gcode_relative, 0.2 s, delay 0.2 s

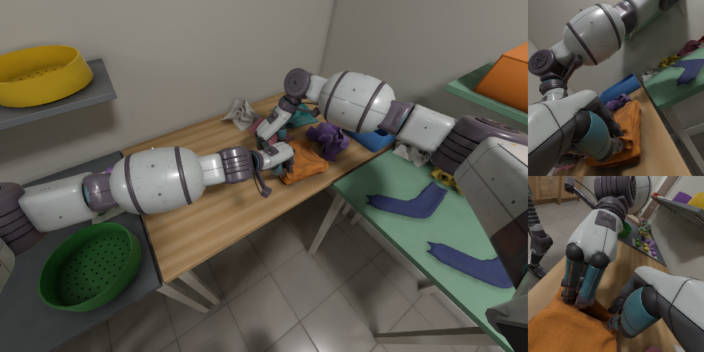R 726 -182 76, 1 -8 -100, -14 99 -8, 1, tips 21 41 154, 31 62 155, 5 64 155. L 632 -205 76, 21 -33 -92, -47 79 -39, 0, tips 20 -45 153, 30 -63 155, 7 -63 155. Base. Head -14 51. Camera 197 -18 619, 61 -15 -78, -24 -97 0

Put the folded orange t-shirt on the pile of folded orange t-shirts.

T1 G91 G1 X-0.7 Y1.5 Z-0.9 A0.0 B0.0 C0.0 S28.4
T1 M100 (thumb) -1.2 -17.5 3.3
T1 M100 (index) 0.0 16.2 1.2
T1 M100 (middle) 0.2 10.3 0.6
T2 G91 G1 X-0.2 Y1.1 Z0.0 A0.5 B-0.1 C0.0 S27.9
T2 M100 (thumb) -0.7 16.9 2.4
T2 M100 (index) -0.6 -15.0 0.2
T2 M100 (middle) -0.3 -10.6 0.1
